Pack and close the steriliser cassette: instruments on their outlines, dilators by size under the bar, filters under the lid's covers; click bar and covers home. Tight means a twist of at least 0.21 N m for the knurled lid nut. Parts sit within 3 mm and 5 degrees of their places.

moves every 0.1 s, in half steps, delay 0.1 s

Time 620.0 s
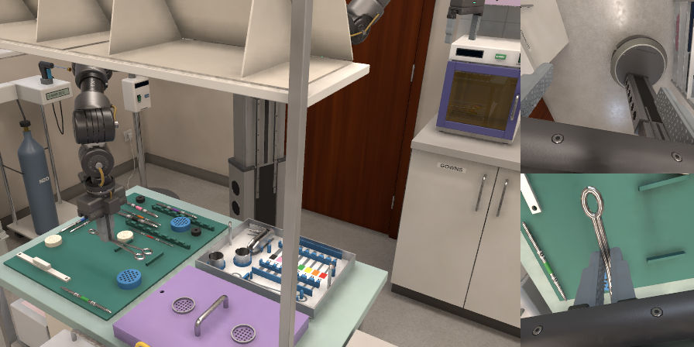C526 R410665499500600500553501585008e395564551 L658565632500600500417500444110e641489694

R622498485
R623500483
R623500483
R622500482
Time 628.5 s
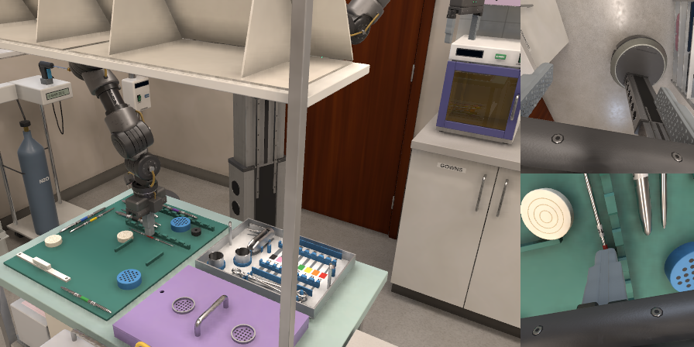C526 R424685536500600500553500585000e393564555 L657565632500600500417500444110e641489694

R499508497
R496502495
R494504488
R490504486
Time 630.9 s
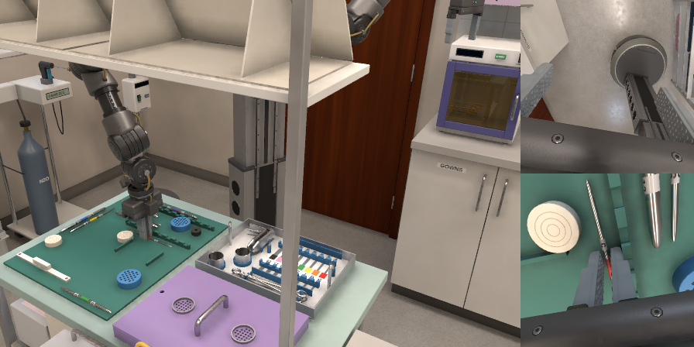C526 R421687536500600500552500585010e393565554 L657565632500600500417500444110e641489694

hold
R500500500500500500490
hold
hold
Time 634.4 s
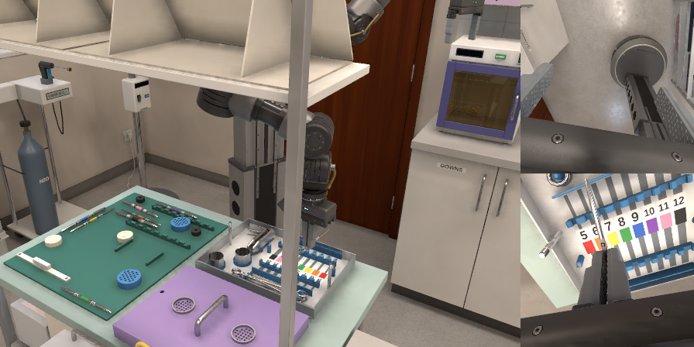C526 R535667495500600501420500560004e483573513 L657565632500600500417500444110e641489694

R517568492
R502552497498498499500
R496528499
hold
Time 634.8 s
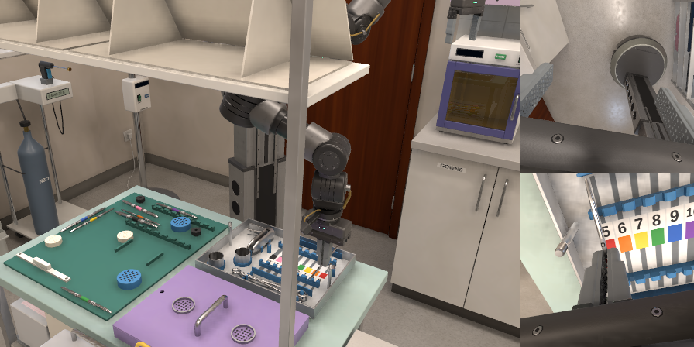C526 R541678493501600500415500553004e492580516 L658565632500600500417500444110e641489694

hold
hold
hold
R500510500
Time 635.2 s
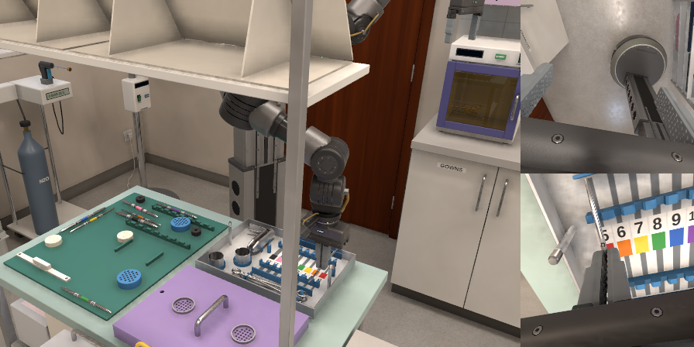C526 R541679493501600500415501553004e492581516 L658565632500600500417500444110e641489694

R500518500
R499524502
R499522502
R499518502
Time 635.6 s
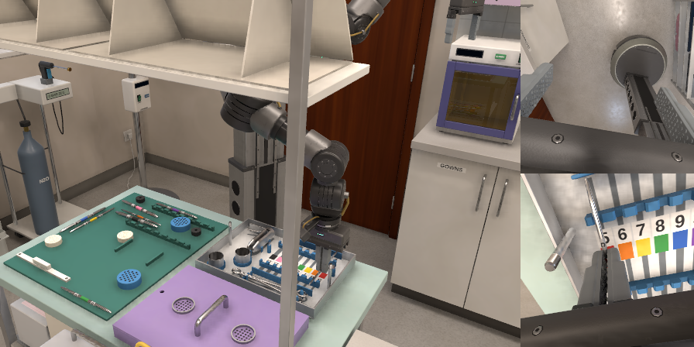C526 R541682493501600500415501553004e493583517 L657565632500600500417500444110e641489694

R500512500
hold
hold
hold
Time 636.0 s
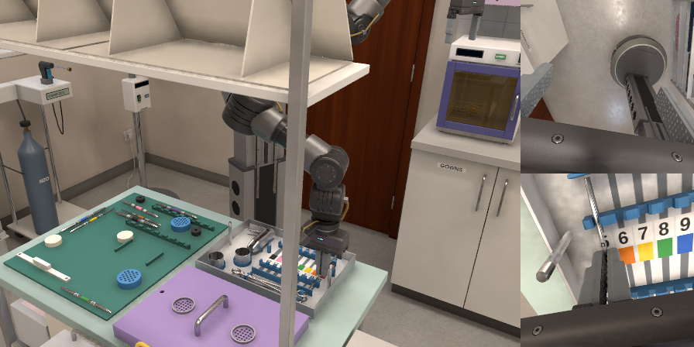C526 R541685493501600500415501553004e494585517 L658565632500600500417500444110e641489694

R500500500502500501510
R500500500502500501506
hold
hold
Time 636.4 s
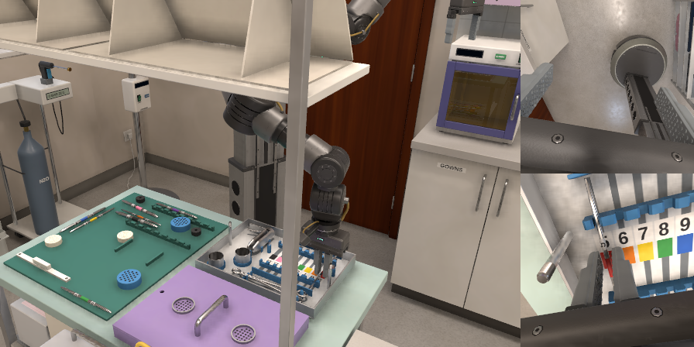C526 R541685493500600501415500553014e495585518 L658565632500600500417500444110e641489694

hold
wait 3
R500484500e495482497
R499464502
R497434501
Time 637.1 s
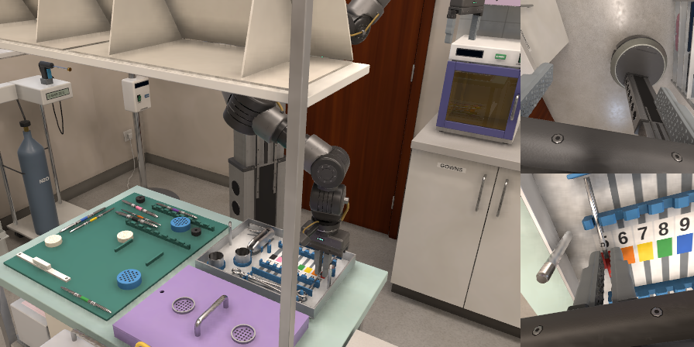C526 R541684493500600501415500553009e495584517 L658565632500600500417500444110e641489694

R489416505500498500500
R463414518500488500500
R432432536500478500503
R404462551500470500500
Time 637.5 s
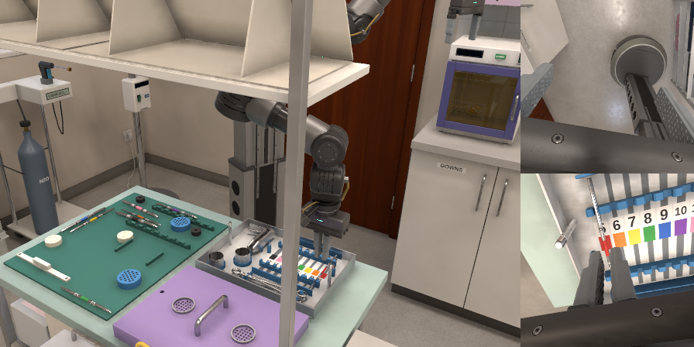C526 R539670494500600500414500551009e488575514 L658565632500600500417500444110e641489694

R391486556500466500500
R386500560502462501500e385488501
R386502560502462501504e391490507
R388502561502464501500e392488513
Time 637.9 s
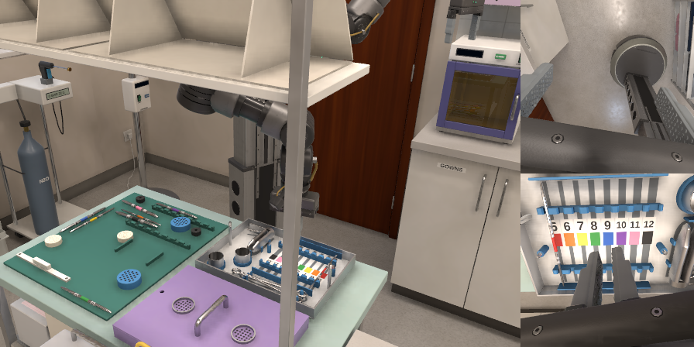C526 R520666504500600500405501532012e466570512 L657565632500600500417500444110e641489694

R388504561502464501500
R390504560502464501500
R389504559502462501504
R388504561500464500500
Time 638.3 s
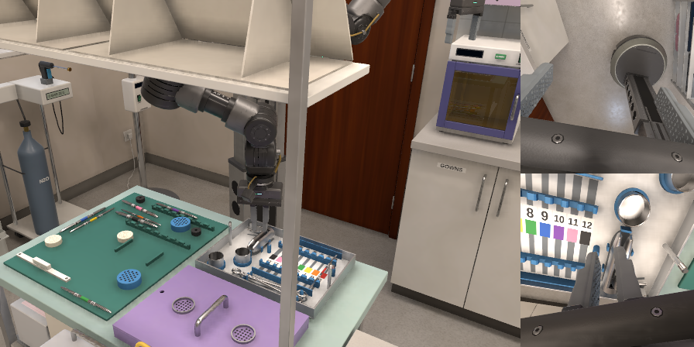C526 R499666516500600500400500508016e446569516 L658565632500600500417500444110e641489694

R386502560500464500500
R388502561500464500500
R389502559502464501504
R389504559502464501500
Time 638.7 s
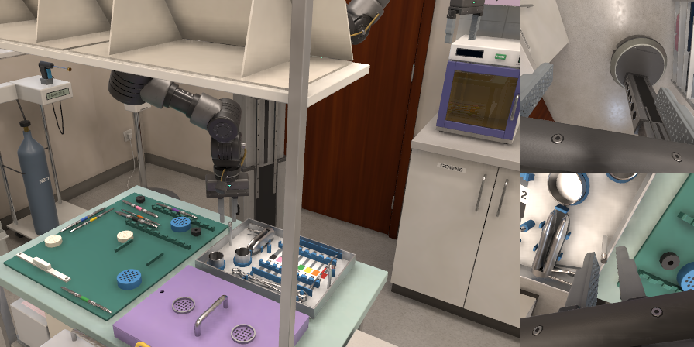C526 R478666527500600500401500484020e424569525 L657565632500600500417500444110e641489694

R389502559500464500500
R389502559500464500500
R388502561500464500504
R388504561500462500500
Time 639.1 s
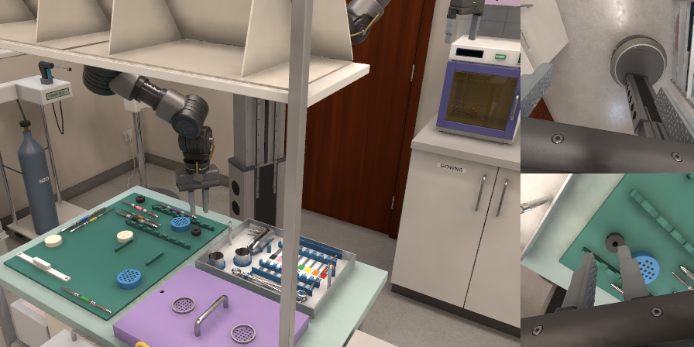C526 R457667538500600500408500461024e404567541 L658565632500600500417500444110e641489694

R388502561500462500500e410474627
R390502558500464500500e424476635
R389502559500464500504
R389502559500464500500
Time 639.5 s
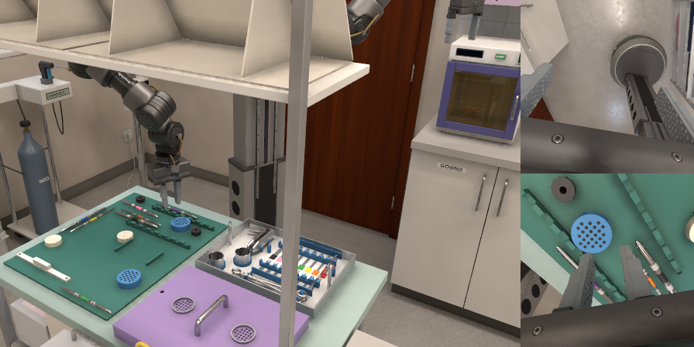C526 R436668550500600500420500440028e387563564 L657565632500600500417500444110e641489694

R389502559500462500500
R399502555500466500500e471474623
R410502550500470500500e482480604
R431502537500476500500e490488578
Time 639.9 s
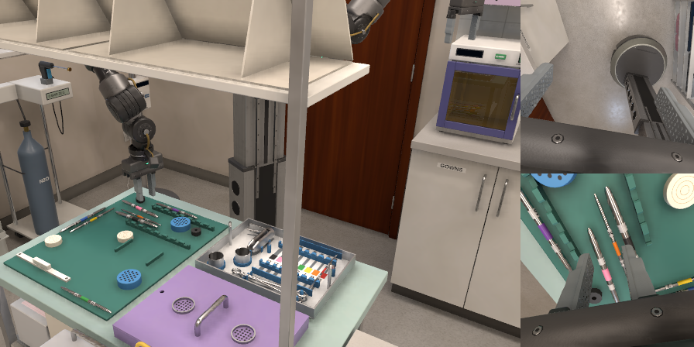C526 R416668561500600500436500423032e379557589 L657565632500600500417500444110e641489694

R451500525500482500503
R475500512
hold
R500500500
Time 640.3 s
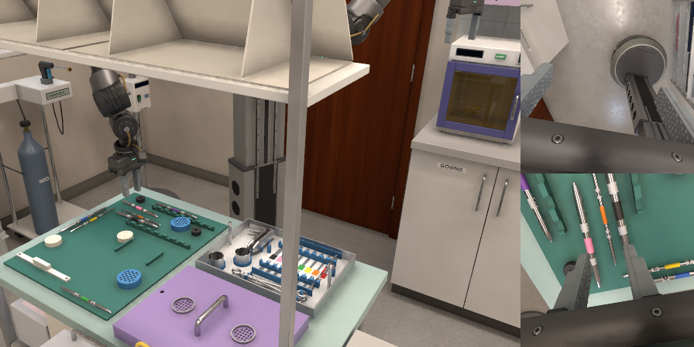C526 R405668567500600500446500416035e378555601 L657565632500600500417500444110e641489694

hold
hold
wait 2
R500500500500500500474
hold
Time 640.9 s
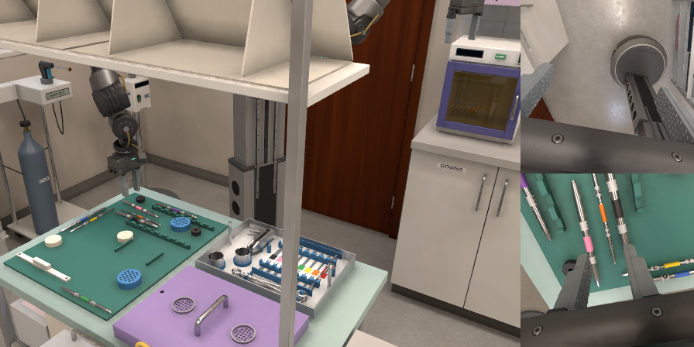C526 R405668567500600500446500416035e378555601 L657565632500600500417500444110e641489694

hold
hold
hold
hold
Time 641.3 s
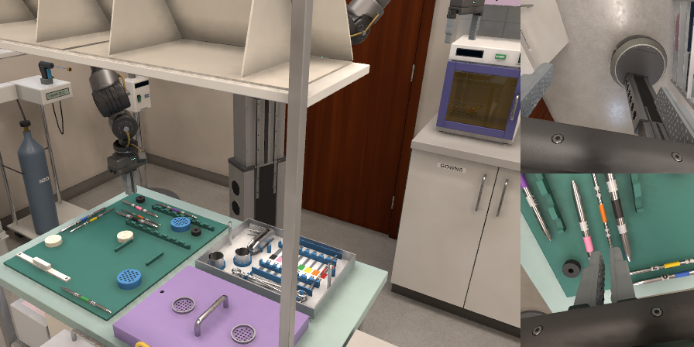C526 R405668567500600500446500416008e378555601 L657565632500600500417500444110e641489694

R504504498
R510514492
R518528488
R527542482
R529550483
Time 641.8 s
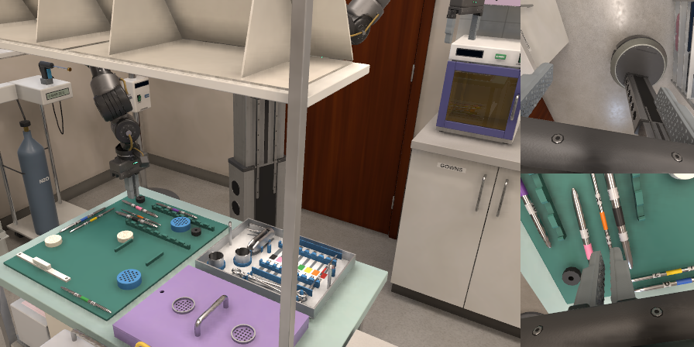C526 R407672565500600500446500416008e378556598 L658565632500600500417500444110e641489694

R522552486e507540451 Le500498500
R513548492e509532462
R505542496e507530476
R503534499e505516475
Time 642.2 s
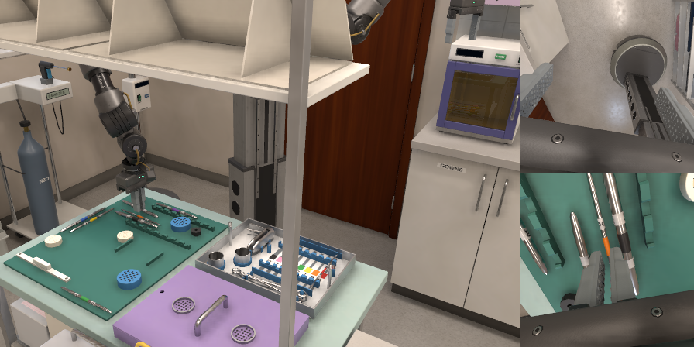C526 R411681563500600500446500416008e379563589 L657565632500600500417500444110e641489694

R502530501e509508465
R500522500e511494456
R500514500e513486453
R500506500e512486462
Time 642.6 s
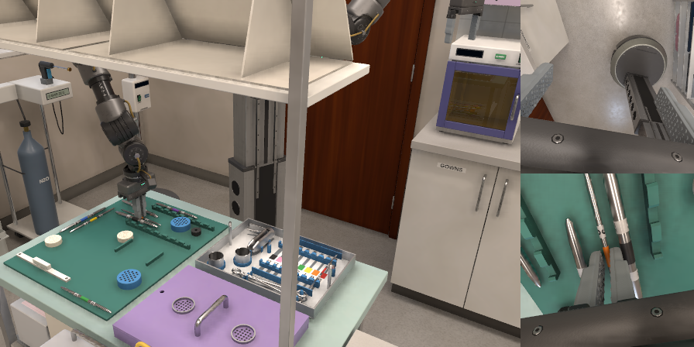C526 R411687563500600500446500416008e381565582 L657565632500600500417500444110e641489694

Re509494480
hold
hold
R500500500500500500492
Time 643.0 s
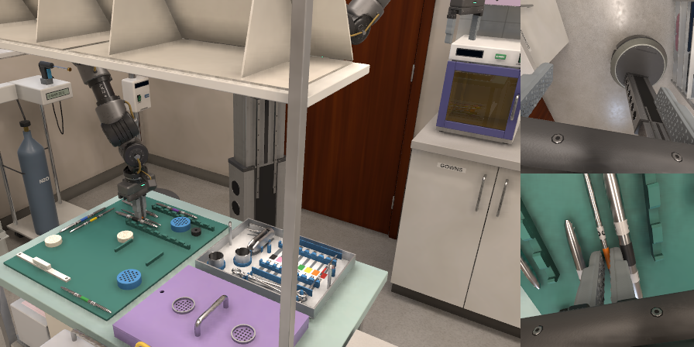C526 R411687563500600500446500416008e382563577 L658565632500600500417500444110e641489694

hold
hold
hold
hold
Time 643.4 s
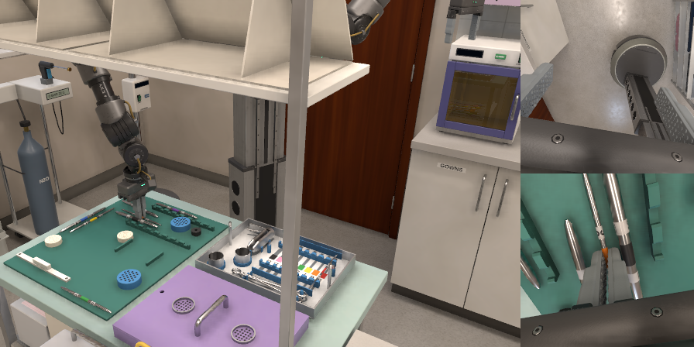C526 R411687563500600500446500416004e382563577 L658565632500600500417500444110e641489694

hold
R500484500
R500464500
R500434500
R506412499500502500500e487456554
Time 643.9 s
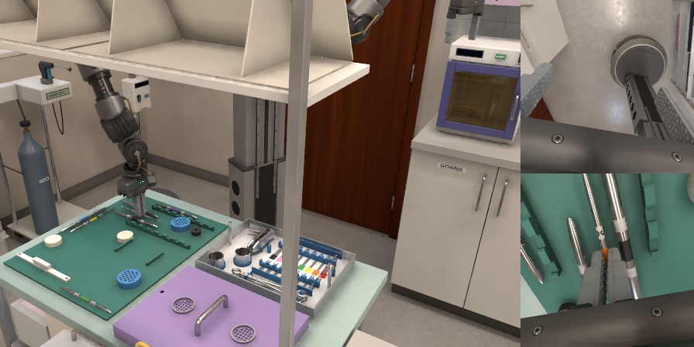C526 R411683563500600500446500416004e381562580 L657565632500600500417500444110e641489694

R527404489500510500500e493458534
R554416474500520500500e502476497
R584446459502528501500
R603478445502536501500
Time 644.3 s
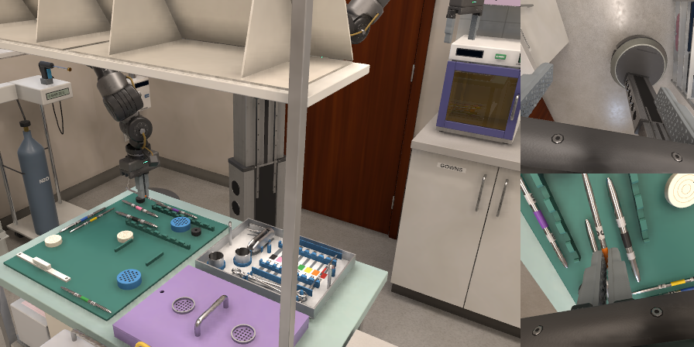C526 R417666560500600500439500421004e380554586 L657565632500600500417500444110e641489694

R615498438502540501500
R615502438500540500500
R615500443500538500500
R615498446500540500500
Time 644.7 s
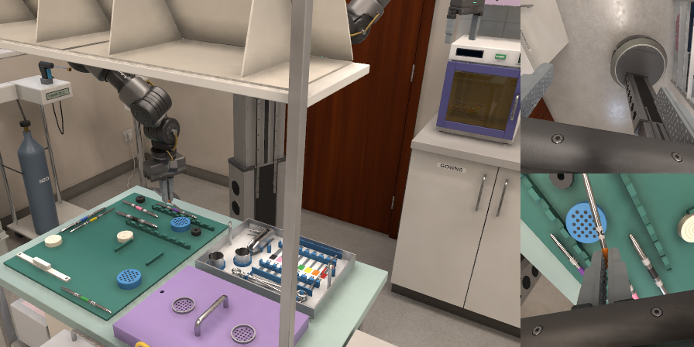C526 R438665548500600500421500439004e387560564 L657565631500600500417500444110e641489694

R615498446500540500500
R615498443500540500500
R615500443500540500500e602528401
R613500442500540500500e608520410
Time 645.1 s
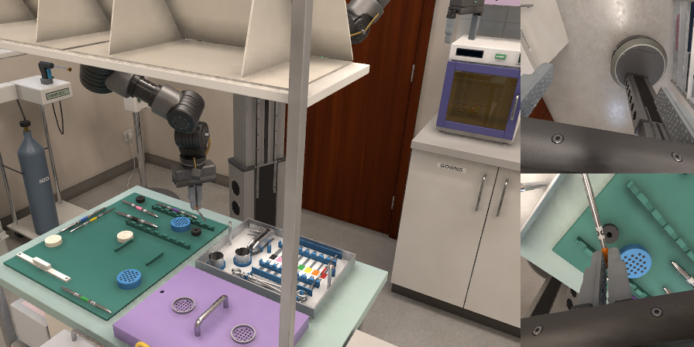C526 R460665538500600500408500461004e403568542 L658565632500600500417500444110e641489694

R613500442499540502500e608514417
R613500445500540500500e612514429
R615498446500542500500e614510437
R615498446500542500500
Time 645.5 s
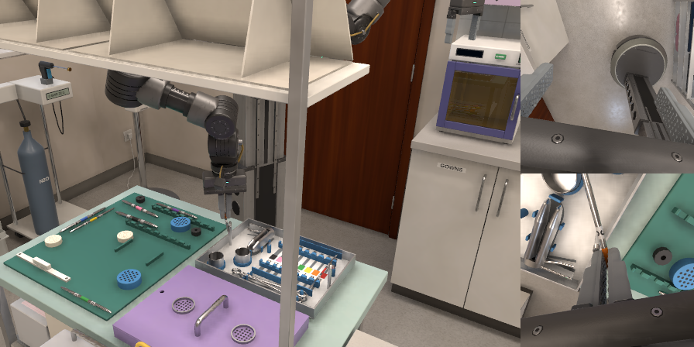C526 R481665527500600501401500486004e424571526 L657565632500600500417500444110e641489694

R613500445500540500500
R615500443498540499500
R615500443498540499500e612494468
R612498443500540500500e616484473
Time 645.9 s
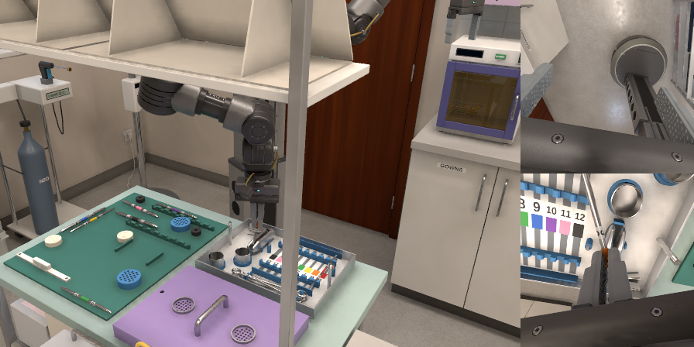C526 R503665516500600501401500513004e445573517 L658565632500600500417500444110e641489694

R612498443500538500500
R613498445498538499500
R611506445497538501500
R604518448497538501500
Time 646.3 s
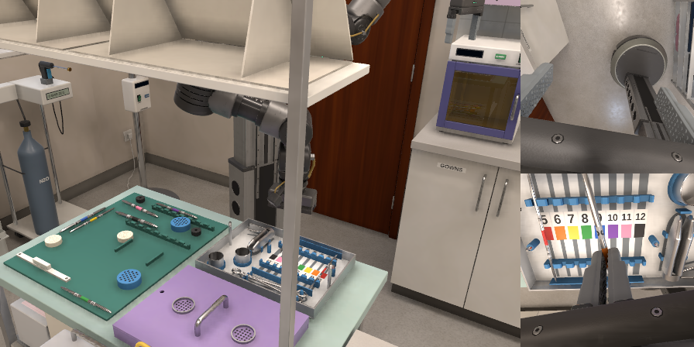C526 R524665505500600501407500538004e467572512 L658565632500600500417500444110e640489694

R578546461500528500500
R549568475498518499500
R520570489
R505554496498502499500
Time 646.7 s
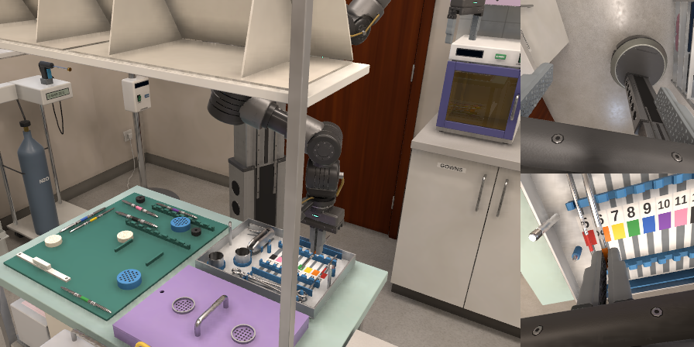C526 R538674498500600501415499553004e485577514 L658565632500600500417500444110e640489694

R496530499
hold
hold
hold
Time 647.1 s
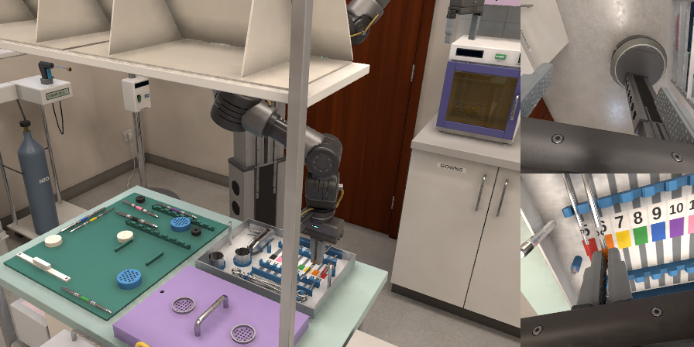C526 R538679498500600500416500553004e487582515 L657565632500600500417500444110e640489694

hold
R500508500
R500518500
R499524502
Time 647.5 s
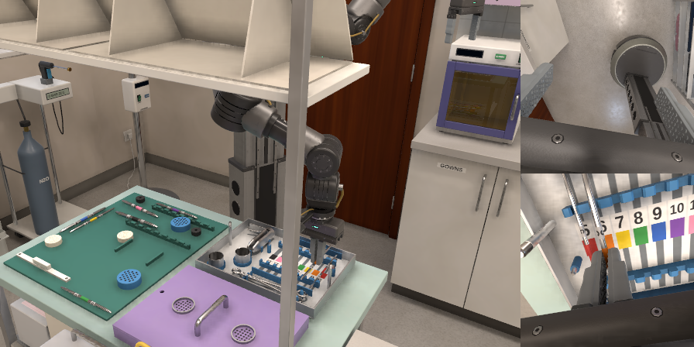C526 R538680498500600500415500553004e487582515 L658565632500600500417500444110e640489694

R500524500
R500518500
R500512500
hold
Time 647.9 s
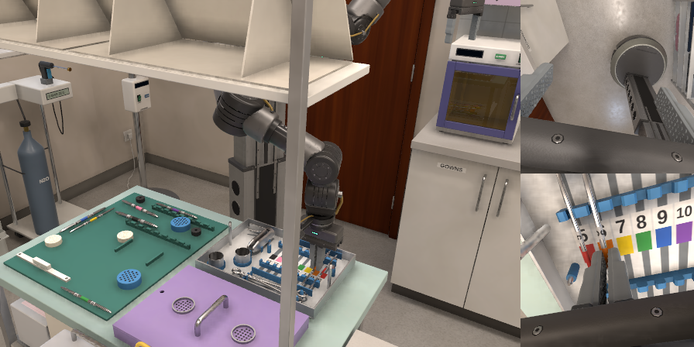C526 R538684498500600500415500553004e489585516 L658565632500600500417500444110e640489694

R500502500
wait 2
R500500500500500500510
R500500500500500500505
hold
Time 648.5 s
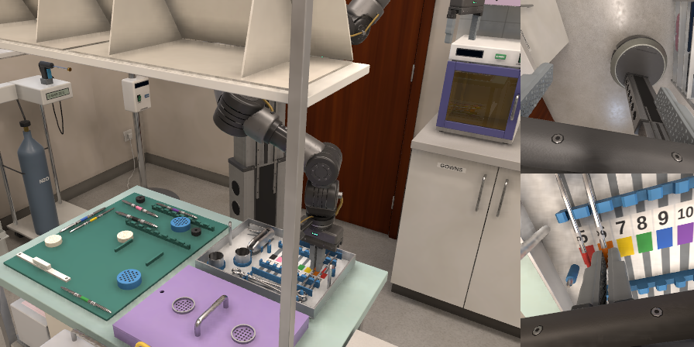C526 R538685498500600500415500553004e489585516 L658565632500600500417500444110e640489694

hold
hold
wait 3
R500482500
R499462502
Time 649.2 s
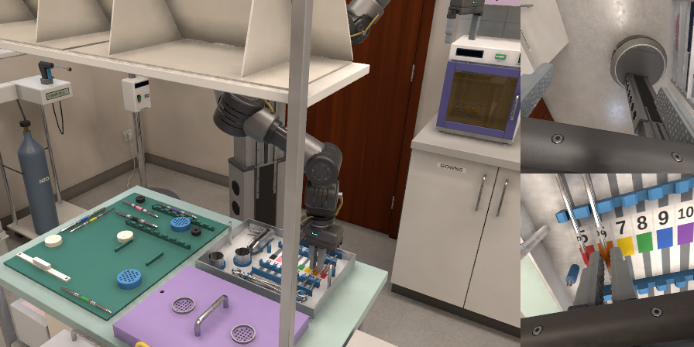C526 R538685498500600500415500553009e489585516 L658565632500600500417500444110e640489694

R497430501e482452488
R487414505500500500505e470442484
R457414517e436444483
R421438530502500501504e405460486
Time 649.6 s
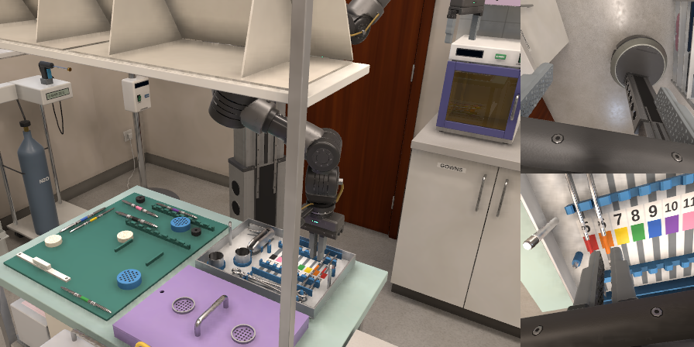C526 R538674498500600500415500553009e485578514 L658565632500600500417500444110e641489694

R391466539
R377490541
R373502544
R377504544501500498503
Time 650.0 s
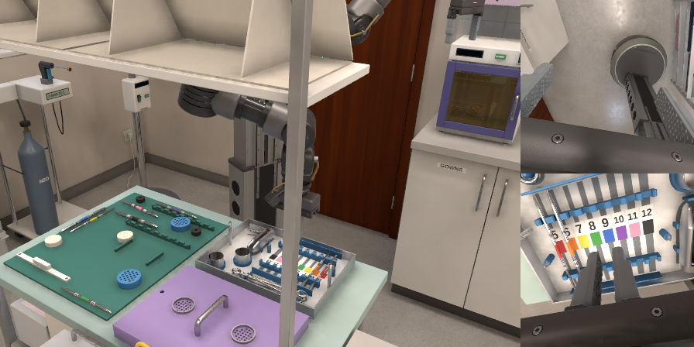C526 R520665505500600500415500553013e465573513 L658565632500600500417500444110e641489694

R379502545
R379502545502500501505
R379502545
R376502546
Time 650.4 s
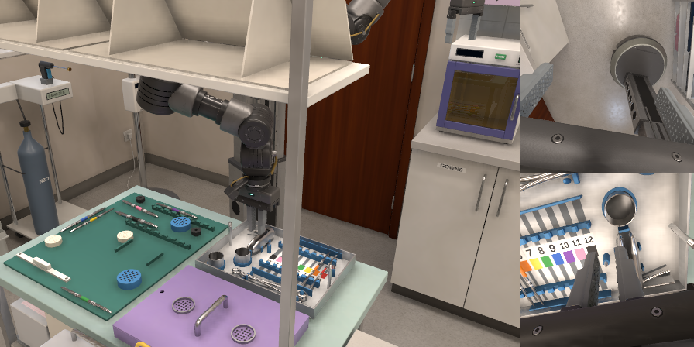C526 R497666513501600500415501553018e442572518 L658565632500600500417500444110e641489694

R376502546500500500500e385486557
R377502544500500500503e387484565
R380502544e390478572
R377502544
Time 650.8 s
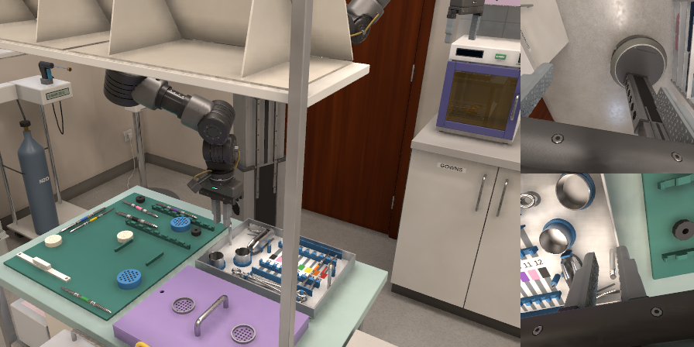C526 R474666522500600500415500553021e420570528 L657565632500600500417500444110e641489694

R379502545
R379502545500500500504
R376502546
R377502544
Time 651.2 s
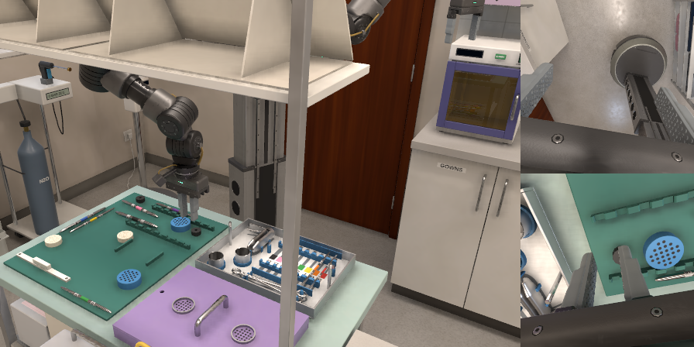C526 R451667530500600500415500553025e400566545 L658565632500600500417500444110e641489694

R376502546
R377502544500500500503
R378502543e450472604
R377502544
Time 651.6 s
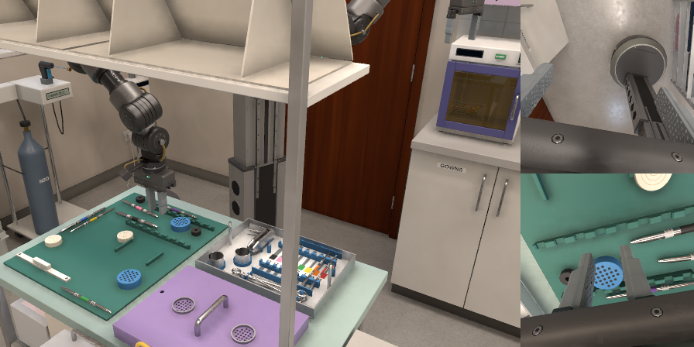C526 R428667539500600500415500553028e387559565 L657565632500600500417500444110e641489694

R379502545
R377502544499500502504
R377500544e483474578
R380500544e487482571
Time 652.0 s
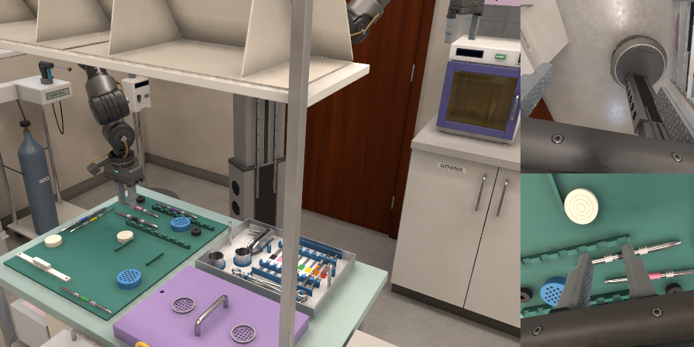C526 R405668547500600500415500553032e381554583 L657565632500600500417500444110e641489694

R387500541500500500500e491484559
R400502536e495488543
R423502527e497492529
R446502519500500500503e499496516
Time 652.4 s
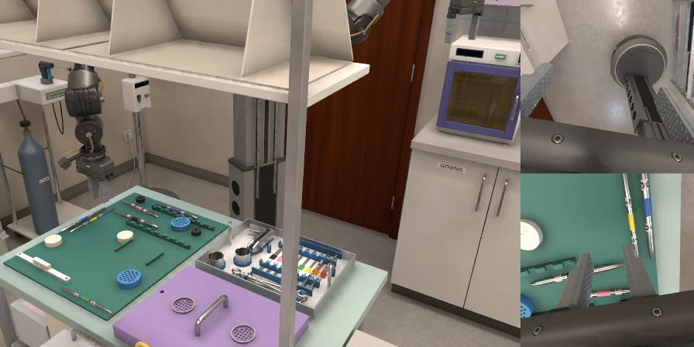C526 R383668555500600500415500553032e379550595 L658564632500600500417500444110e641489694

R472500510e499498509
Re499500504
hold
hold
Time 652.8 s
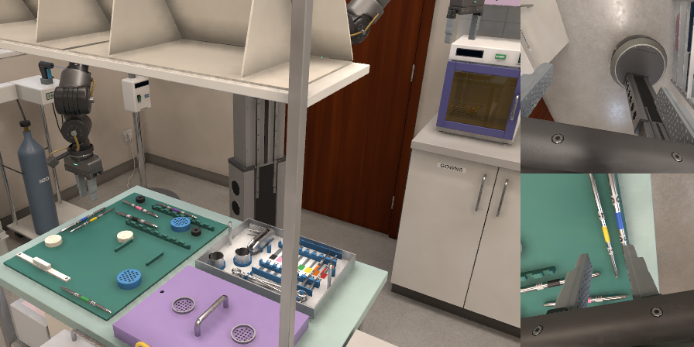C526 R376668558500600500415500553035e378550597 L657565632500600500417500444110e641489694

hold
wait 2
R501500498500500500477
hold
hold
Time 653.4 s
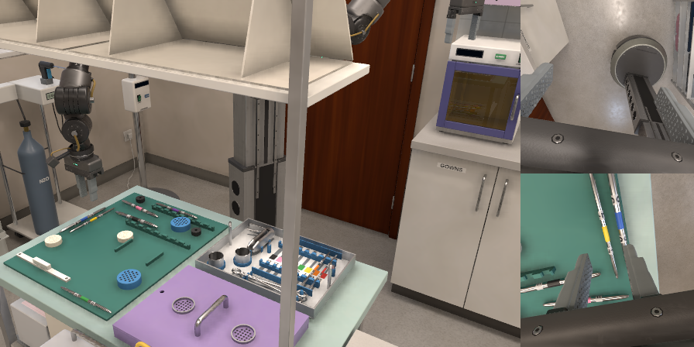C526 R376668558500600500415500553035e378550597 L657565632500600500417500444110e641489694

hold
hold
hold
R502506501
R502518501
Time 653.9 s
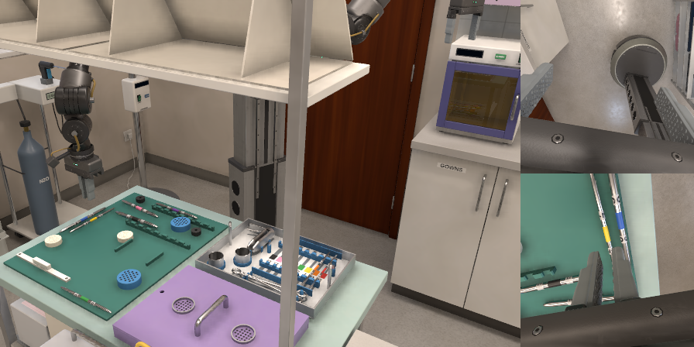C526 R376668558500600500415500553012e378550597 L657565632500600500417500444110e641489694

R502534501
R500552500
R500562500
R500566500
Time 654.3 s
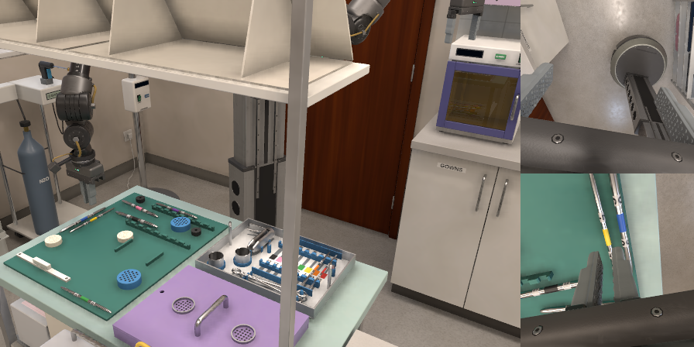C526 R376674558500600500415500553012e378554595 L658565632500600500417500444110e641489694

R500556500e502542480
R500544500
R502528501
R499514502
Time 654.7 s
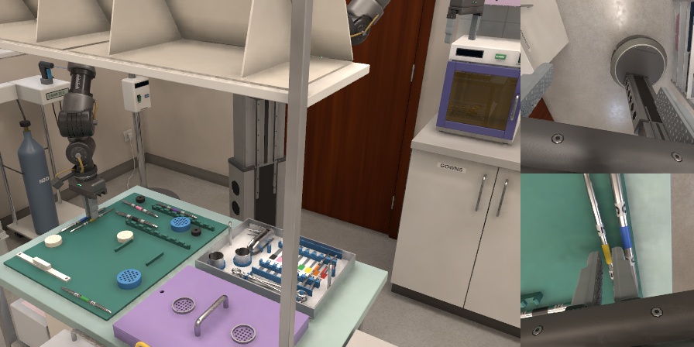C526 R376685558500600500415500553012e379562590 L657565632500600500417500444110e640490694

R499506502
R500502500
hold
hold
